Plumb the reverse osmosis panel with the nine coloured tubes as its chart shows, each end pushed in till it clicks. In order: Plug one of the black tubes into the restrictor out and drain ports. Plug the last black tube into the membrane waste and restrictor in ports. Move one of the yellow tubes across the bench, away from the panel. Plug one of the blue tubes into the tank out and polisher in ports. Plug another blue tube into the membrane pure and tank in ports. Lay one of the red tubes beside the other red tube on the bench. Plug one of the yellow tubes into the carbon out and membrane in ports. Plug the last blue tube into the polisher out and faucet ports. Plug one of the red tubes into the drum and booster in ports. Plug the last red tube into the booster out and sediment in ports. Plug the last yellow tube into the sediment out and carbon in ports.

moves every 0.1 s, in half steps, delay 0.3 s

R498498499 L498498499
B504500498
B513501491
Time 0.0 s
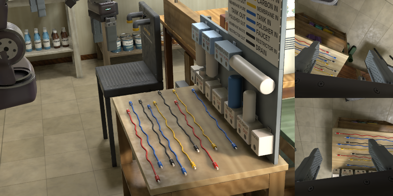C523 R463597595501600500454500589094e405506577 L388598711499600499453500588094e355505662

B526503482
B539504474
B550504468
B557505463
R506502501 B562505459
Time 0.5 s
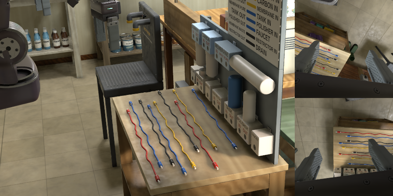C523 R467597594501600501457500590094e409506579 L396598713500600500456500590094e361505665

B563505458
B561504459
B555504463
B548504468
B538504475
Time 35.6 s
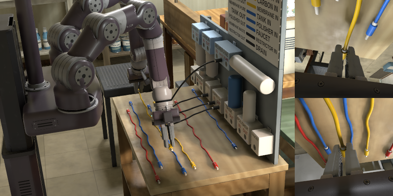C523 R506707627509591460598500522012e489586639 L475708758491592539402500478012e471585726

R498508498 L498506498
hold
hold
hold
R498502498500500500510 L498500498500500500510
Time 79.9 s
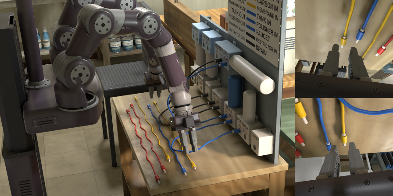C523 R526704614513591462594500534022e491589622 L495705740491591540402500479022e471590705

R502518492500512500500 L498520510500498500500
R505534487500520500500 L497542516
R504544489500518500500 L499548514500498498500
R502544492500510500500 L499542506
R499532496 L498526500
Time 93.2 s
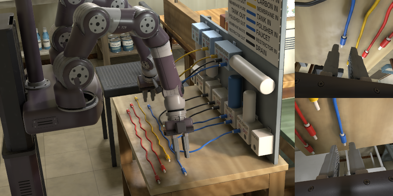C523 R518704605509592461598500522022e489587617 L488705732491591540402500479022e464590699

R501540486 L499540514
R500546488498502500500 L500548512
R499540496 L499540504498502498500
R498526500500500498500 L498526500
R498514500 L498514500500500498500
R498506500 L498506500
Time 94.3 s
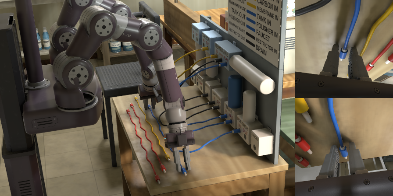C523 R518715603509591460598500520022e492597617 L488716734491591540402500479023e466600701

hold
hold
hold
hold
hold
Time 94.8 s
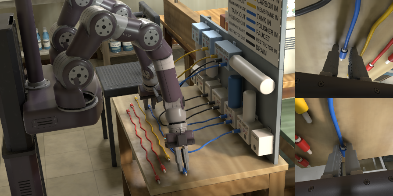C523 R518715603509591460598500520012e492597617 L488716734491591540402500479021e466600701

hold
hold
R481474484 L484474480
R468444469500498500500 L469444463498504500500
R468416467500492500500 L469416455498508500500
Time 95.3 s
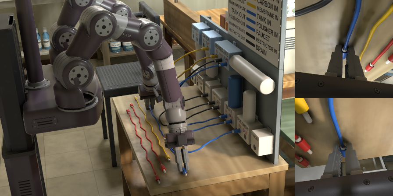C523 R518715603509591460598500520012e492597617 L489716734491591540402500479012e466600701

R476404470500486502500 L476402458500512500500
R486400479500482502500 L487396465500516502500
R493400484500480502500 L495396466500520502500
R497402493498476502500 L503404458499524504500
R498410502498470500500 L507416444499526504500
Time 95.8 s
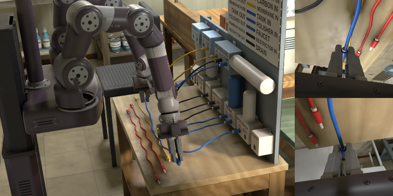C523 R513700597511591461596499526012e485582612 L484701726495592540401501485012e458585695

R498432508500470500500 L514438431499530504500
R500454512500472500500 L521456421499532504500
R503472515500476500500 L527468410499534504500
R507480514500480498500 L533472403500536502500
R514484511502476498500 L539470400498538502500
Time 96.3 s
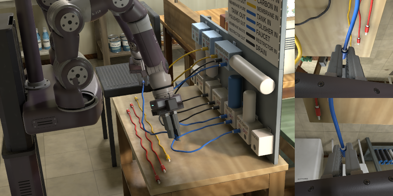C523 R512677596520591465588499548012e472562606 L485678714503592540400500507012e447566687

R520486510502472498500 L547468400496538499500
R529488506502470498500 L555464403496536497500
R536490503505468497500 L562462409495536497500
R541494498505468497500 L565460411495534497500
R546498497503468496500 L569460414493534494500
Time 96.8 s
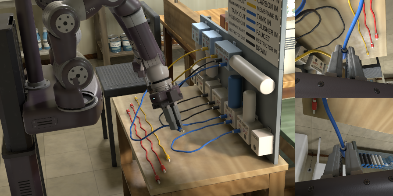C523 R515672600529591472573498568012e468558604 L496669687516591537409499541012e446561675

R546500495502470498500 L575462415493532492500
R544502495504472499500 L576466418491532492500
R552506496505470497500e534510485 L578476418491534492500
R556512497505466497500 L580488419490534490500
R561516500505462497500 L584504421486532489500
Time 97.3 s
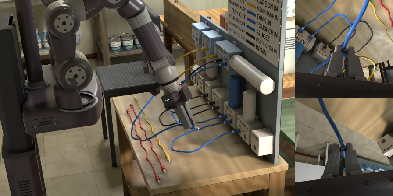C523 R526671599537592483553495585012e470559601 L512661667527592528423503564012e449560670

R560522504507462497500 L581520425484532489500
R560524508507462497500 L580536431482532488500
R558528508507464497500 L575548434480532488500
R551526509505468497500 L574560440480528488500
R543524509504474499500 L571566445480528490500
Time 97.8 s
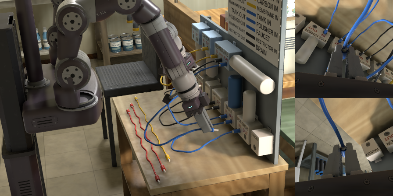C523 R541676599541591499524490597012e481563596 L534660647539591510445515582012e460565664

R541522511504476499500 L566566448480526490500
R542526513504474499500 L563566454480524488500
R547540518504474499500e526522493 L552570466484520490500e549580498
R550554525504474499500 L537574479488516491500
R543562531504482499500 L521580496491510494500
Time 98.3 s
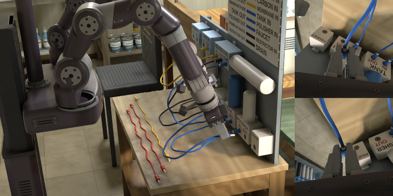C523 R554683601539591515497486599012e494571592 L553676631545588484468532589012e476581660

R532562533502492498500 L511580508
R528548530 L511564515
R530534525 L517542516
R520516514 L514520511
R507504508
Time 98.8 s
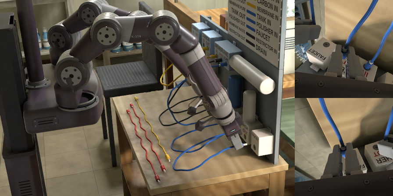C523 R566697607535590524479483596012e506587593 L562697627547583471480542589012e484603661

hold
hold
hold
hold
hold
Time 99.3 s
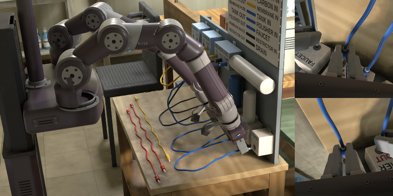C523 R570702610536590524479483596012e509593595 L565703629547583471481542589012e485610662

R495498503
hold
hold
L497498504
hold
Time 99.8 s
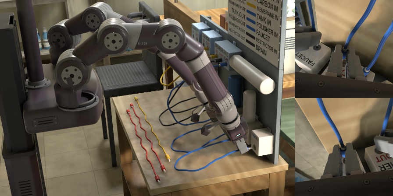C523 R570702610536590524479483596012e509593595 L565703629547583471481542589012e485610662

hold
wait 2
R500496500 L497500505
R502496500 L500502512
R504496501 L504502511
R505498503 L509500508500498500500
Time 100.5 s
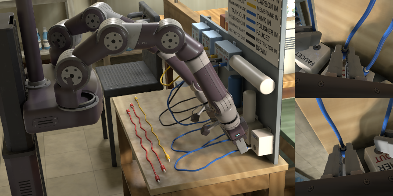C523 R570702610536590524479483596012e509593595 L565703629547583471481542589012e485610662

R507498504 L513498507
R511496504 L513498505
R515498505 L515496505
R519498506 L519496506
R525498507 L529496508
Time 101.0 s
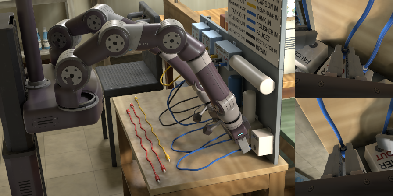C523 R572702611536590524479483596012e511593595 L567704631547583471480542589012e487612663

R533498509 L533498509
R533496509 L533496509
R535496507 L536496512499498494500
R535496507
R525496505 L523498507
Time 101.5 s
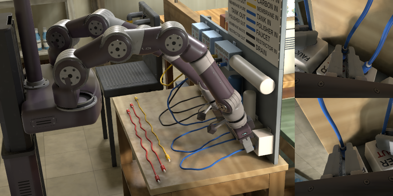C523 R575702611534591524479482596012e513596596 L570704632545585471480541589012e490616664

R514496503 L511498504
R502496500 L500498502
R500496500 L498498502
hold
hold
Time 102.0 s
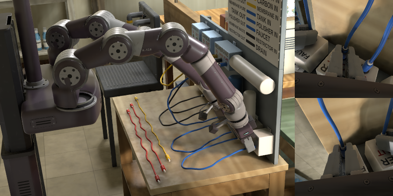C523 R576702611535591524479482596012e513595596 L571704632547583471480542588012e489616664

R498496502 L495498503
R496496501 L493498503
hold
hold
hold
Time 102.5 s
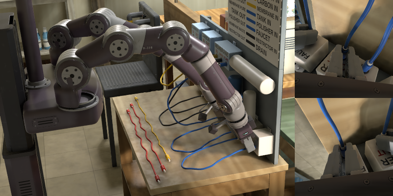C523 R576702611536590524479483596012e513595596 L571704632548583471480542588012e489615664

R494496501 L492496500
R494496501500500500510 L492498500500500502510
hold
hold
hold
R489484496498502500500 L490480510502498500500
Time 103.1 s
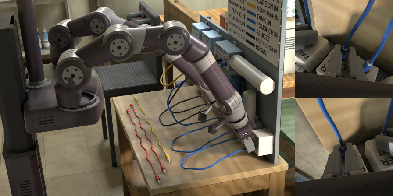C523 R576702611536590524479483596022e512594596 L571704632547583471480542588022e488614663

R475458485496508499500 L475448521504496501500
R464446478494518499500 L469426532511490504500
R460458477490528498500 L470422537521482508500
R458476477488534500500 L475424540527478510500
R456486477487538501500 L479428543529474510500
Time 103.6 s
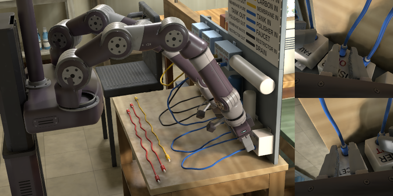C523 R573697609537590521483484597022e509586595 L568697634548584474478540589022e487602664

R447486479487538501500 L474434548526470512500
R435486480487538503500 L455444548524466511500
R424484480487538503500 L435456550522466511500
R418484481489540504500 L416468548518464512500
R414484480489540504500e477468524 L405482546514462511500e482478496
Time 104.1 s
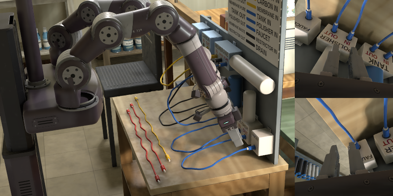C523 R562691603541591500513494599022e503577600 L561680645542591502456518588022e483583661

R408484479489540504500e477470524 L395494545510460510500e462464498
R406482479491540504500e473472521 L386500546508460510500e461464500
R403480478491540504500e472470517 L380502545508460512500e465466503
R399476477491540506500 L381504543508460512500
R395474474491540506500 L381504543506462509500
